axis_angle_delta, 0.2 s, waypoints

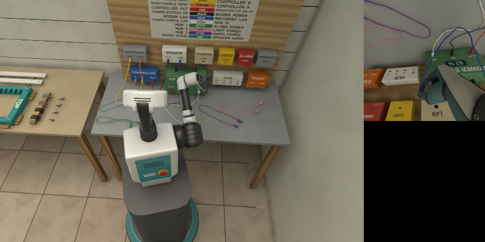R 561 -436 1065, 56 -82 -9, 22 25 -94, 1, tips 17 35 125, 16 57 126, 7 45 63, -10 43 56, -22 42 51. Base. Camera -564 -7 2168, 59 -14 -80, -21 -98 1

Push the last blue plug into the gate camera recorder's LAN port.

position: -3.5 -2.2 -3.3; rotation: 0.41 -0.42 -0.81 14.6; gripper: 0.0; thumb: 0.0 1.8 -0.6; index: 0.4 -2.1 -0.8; middle: 0.0 0.0 0.1; ring: 0.0 0.0 0.0; little: 0.0 0.0 0.0
base: 0.0 0.0 0.0
